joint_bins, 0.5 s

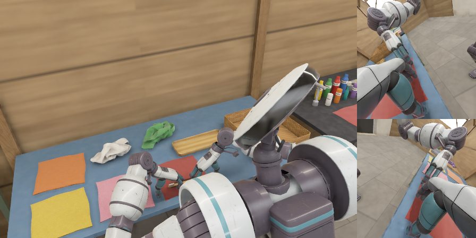R joints 64 43 -55 108 80 -69 -40, 592 -72 839, -1 0 -100, 0 100 0, 89, tips 22 3 153, 29 113 154, 6 112 154. L joints 48 35 -28 108 73 -87 -50, 595 129 839, 0 1 -100, 0 100 1, 87, tips 22 -4 153, 30 -113 155, 6 -110 155. Torso joints 481. Base. Camera -342 420 1898, 78 -30 -55, -38 -92 -4

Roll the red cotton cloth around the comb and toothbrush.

127 125 126 126 125 129 128 107 128 141 128 129 114 128 128 114 128 128 125 125 127 125 130 129 109 128 116 128 128 141 128 128 137 128 128 128 128 128
